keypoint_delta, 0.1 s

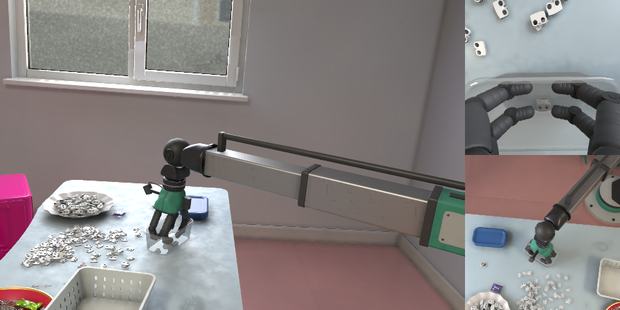R -133 537 1089, -6 100 3, 40 0 91, 22, tips 18 -19 131, 18 19 130, -18 19 131, -18 -19 131. Camera 553, 2 26 97, 100 -8 0

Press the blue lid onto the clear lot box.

R500494500502500504498500496t500499500i500500500m500500500r500500500
